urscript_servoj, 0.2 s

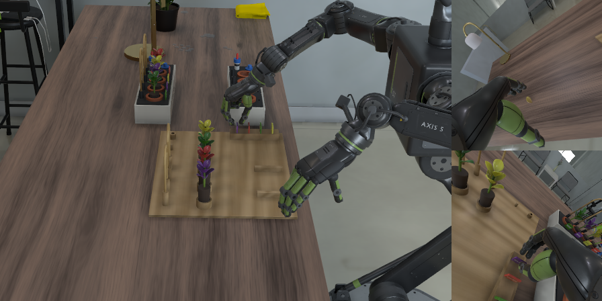R joints 77 69 -94 112 47 -53 59, 489 -310 66, 0 -1 -100, 100 0 0, 13, tips 15 33 124, 24 60 125, 6 61 125, -10 40 66, -21 39 60. L joints 46 107 -34 128 80 -66 48, 368 422 258, 0 0 -100, -96 -26 0, 96, tips 15 12 123, 21 -106 124, 4 -106 125, -13 -107 122, -28 -104 102. Torso joints 357. Base. Camera 576 1563 1008, -3 -87 -49, -100 1 3
servoj([1.3397, 1.2092, -1.6431, 1.9576, 0.8226, -0.9270, 1.0223]) # right
rq_move(221) # right
set_thumb([0.015, 0.033, 0.124]) # right
set_index([0.024, 0.060, 0.125]) # right
set_middle([0.006, 0.061, 0.125]) # right
set_ring([-0.010, 0.040, 0.066]) # right
set_little([-0.021, 0.039, 0.060]) # right
servoj([0.8032, 1.8627, -0.5978, 2.2324, 1.4041, -1.1546, 0.8350]) # left
rq_move(0) # left
set_thumb([0.015, 0.012, 0.123]) # left
set_index([0.021, -0.106, 0.124]) # left
set_middle([0.004, -0.106, 0.125]) # left
set_ring([-0.013, -0.107, 0.122]) # left
set_little([-0.028, -0.104, 0.102]) # left
set_torso([0.357])
set_base([0.000, 0.000, 0.0000])

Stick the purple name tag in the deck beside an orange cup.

servoj([1.3084, 1.1974, -1.6493, 1.9410, 0.7855, -0.9032, 1.0450]) # right
rq_move(222) # right
set_thumb([0.015, 0.033, 0.125]) # right
set_index([0.024, 0.060, 0.126]) # right
set_middle([0.006, 0.060, 0.125]) # right
set_ring([-0.010, 0.040, 0.067]) # right
set_base([0.000, 0.000, 0.0001])
